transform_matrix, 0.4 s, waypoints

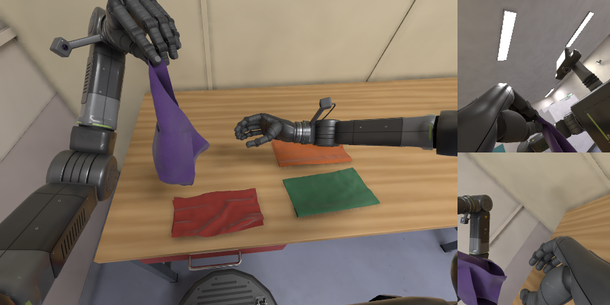R 445 -89 1012, -42 90 -8, 91 42 0, 40, tips 15 19 124, 21 74 126, 4 74 125, -12 74 121, -28 76 109. L 386 68 1252, -73 -57 -38, 29 24 -93, 0, tips 15 -42 125, 20 -54 127, 5 -44 123, -12 -47 122, -28 -49 109. Base. Head -6 49. Camera 87 -9 1387, 63 -7 -77, -10 -99 0
right matrix: -0.032 0.907 -0.421 0.445 0.079 0.422 0.903 -0.089 0.996 -0.005 -0.085 1.012; gripper: 0.040; thumb: 0.015 0.019 0.124; index: 0.021 0.074 0.126; middle: 0.004 0.074 0.125; ring: -0.012 0.074 0.121; little: -0.028 0.076 0.109
left matrix: -0.620 0.292 -0.729 0.386 0.785 0.237 -0.573 0.068 0.006 -0.927 -0.376 1.252; gripper: 0.000; thumb: 0.015 -0.042 0.125; index: 0.020 -0.054 0.127; middle: 0.005 -0.044 0.123; ring: -0.012 -0.047 0.122; little: -0.028 -0.049 0.109
base: 0.000 0.000 0.000
head: -0.100 0.849

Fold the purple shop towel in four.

right matrix: -0.035 0.819 -0.572 0.447 0.062 0.574 0.817 -0.071 0.997 -0.006 -0.071 1.011; index: 0.021 0.074 0.125; little: -0.028 0.077 0.109
left matrix: -0.532 0.317 -0.785 0.366 0.847 0.205 -0.491 0.072 0.005 -0.926 -0.377 1.253; thumb: 0.018 -0.068 0.114; index: 0.020 -0.035 0.120; middle: 0.004 -0.042 0.122
